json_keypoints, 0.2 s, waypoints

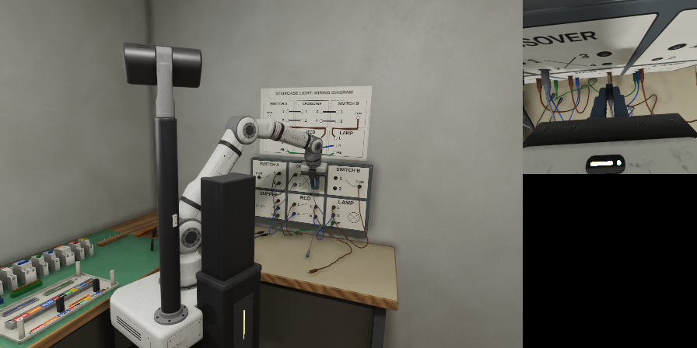R -60 -665 272, 11 -40 -91, -96 -27 0, 10. Base. Camera -730 605 556, 61 -78 -16, -79 -62 2
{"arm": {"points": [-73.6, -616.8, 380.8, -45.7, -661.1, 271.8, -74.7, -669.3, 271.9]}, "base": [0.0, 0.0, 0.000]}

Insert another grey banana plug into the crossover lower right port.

{"arm": {"points": [-72.0, -622.3, 380.3, -49.3, -666.7, 270.7, -68.7, -672.2, 270.8]}, "base": [-0.1, 0.0, 0.000]}
